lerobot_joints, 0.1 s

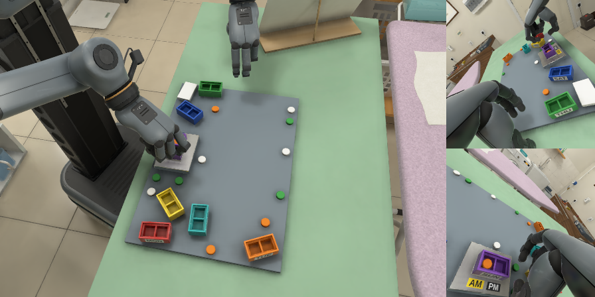R joints 49 66 -84 131 16 -76 92, 476 -138 74, 1 -10 -100, 100 -2 1, 16, tips 17 24 107, 26 68 108, 6 44 75, -13 40 66. L joints 27 73 -49 127 60 -44 8, 486 159 88, 0 0 -100, -62 79 0, 49, tips 17 -14 124, 27 -80 125, 6 -80 124, -13 -40 66. Torso joints 727. Base. Camera 800 -404 674, -30 46 -83, 86 52 -2
{"right_j1.pos": 48.7, "right_j2.pos": 65.6, "right_j3.pos": -83.9, "right_j4.pos": 131.4, "right_j5.pos": 16.1, "right_j6.pos": -75.8, "right_j7.pos": 92.4, "right_grip.pos": 16, "right_thumb_x.pos": 16.9, "right_thumb_y.pos": 24.0, "right_thumb_z.pos": 107.4, "right_index_x.pos": 25.9, "right_index_y.pos": 68.3, "right_index_z.pos": 108.5, "right_middle_x.pos": 5.6, "right_middle_y.pos": 43.8, "right_middle_z.pos": 74.6, "right_ring_x.pos": -13.1, "right_ring_y.pos": 40.2, "right_ring_z.pos": 66.3, "left_j1.pos": 26.9, "left_j2.pos": 73.5, "left_j3.pos": -49.4, "left_j4.pos": 127.4, "left_j5.pos": 60.4, "left_j6.pos": -43.7, "left_j7.pos": 7.7, "left_grip.pos": 51, "left_thumb_x.pos": 17.1, "left_thumb_y.pos": -14.4, "left_thumb_z.pos": 124.1, "left_index_x.pos": 26.5, "left_index_y.pos": -79.7, "left_index_z.pos": 124.6, "left_middle_x.pos": 5.6, "left_middle_y.pos": -79.6, "left_middle_z.pos": 124.5, "left_ring_x.pos": -13.1, "left_ring_y.pos": -40.5, "left_ring_z.pos": 66.5, "t1.pos": 727.0, "forward.pos": 0.0, "left.pos": 0.0, "turn_left.pos": 0.0}

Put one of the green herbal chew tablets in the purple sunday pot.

{"right_j1.pos": 46.3, "right_j2.pos": 65.8, "right_j3.pos": -83.2, "right_j4.pos": 130.0, "right_j5.pos": 15.6, "right_j6.pos": -79.7, "right_j7.pos": 97.7, "right_grip.pos": 17, "right_thumb_x.pos": 17.0, "right_thumb_y.pos": 24.0, "right_thumb_z.pos": 107.4, "right_index_x.pos": 25.6, "right_index_y.pos": 68.8, "right_index_z.pos": 108.5, "right_middle_x.pos": 5.6, "right_middle_y.pos": 43.9, "right_middle_z.pos": 74.0, "right_ring_x.pos": -13.2, "right_ring_y.pos": 40.2, "right_ring_z.pos": 66.4, "left_j1.pos": 27.0, "left_j2.pos": 73.5, "left_j3.pos": -49.4, "left_j4.pos": 127.5, "left_j5.pos": 60.3, "left_j6.pos": -43.8, "left_j7.pos": 7.8, "left_grip.pos": 51, "left_thumb_x.pos": 17.1, "left_thumb_y.pos": -14.5, "left_thumb_z.pos": 124.1, "left_index_x.pos": 26.6, "left_index_y.pos": -78.9, "left_index_z.pos": 124.5, "left_middle_x.pos": 5.6, "left_middle_y.pos": -79.3, "left_middle_z.pos": 125.2, "left_ring_x.pos": -13.2, "left_ring_y.pos": -40.4, "left_ring_z.pos": 66.6, "t1.pos": 726.8, "forward.pos": 0.0, "left.pos": 0.0, "turn_left.pos": 0.0}
